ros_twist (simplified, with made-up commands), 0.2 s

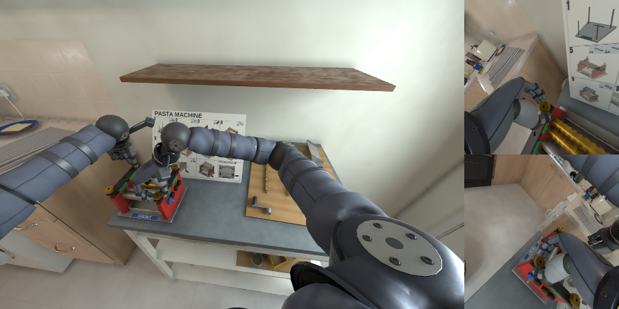R 503 -15 142, 0 -1 -100, 45 90 -1, 28, tips 15 25 125, 24 68 125, 6 68 125, -10 41 63, -22 41 56. L 711 24 142, 0 -1 -100, -97 -23 0, 27, tips 16 -26 124, 24 -69 126, 6 -67 125, -10 -39 60, -21 -39 54. Base. Head -33 39. Camera 122 -47 546, 65 -43 -63, -55 -84 0

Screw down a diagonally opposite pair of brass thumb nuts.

right_twist: {linear: {x: 0.000, y: 0.000, z: 0.000}, angular: {x: 0.01, y: 0.01, z: 1.64}}
right_gripper: {position: 0.020}
right_thumb: {thumb_x: 0.000, thumb_y: 0.034, thumb_z: -0.001}
right_index: {index_x: 0.000, index_y: -0.018, index_z: 0.000}
right_middle: {middle_x: 0.000, middle_y: -0.025, middle_z: 0.000}
right_ring: {ring_x: 0.004, ring_y: -0.004, ring_z: 0.005}
right_little: {little_x: 0.005, little_y: -0.010, little_z: 0.013}
left_twist: {linear: {x: -0.003, y: 0.004, z: -0.001}, angular: {x: 0.04, y: 0.00, z: 1.64}}
left_gripper: {position: 0.018}
left_thumb: {thumb_x: -0.006, thumb_y: -0.029, thumb_z: 0.000}
left_index: {index_x: 0.000, index_y: 0.035, index_z: -0.005}
left_middle: {middle_x: 0.000, middle_y: 0.027, middle_z: 0.000}
left_ring: {ring_x: 0.000, ring_y: -0.005, ring_z: 0.034}
left_little: {little_x: -0.002, little_y: 0.000, little_z: 0.029}
cmd_vel: {linear: {x: 0.000, y: 0.000}, angular: {z: 0.00}}
head: {pan: 0.00, tilt: 0.00}
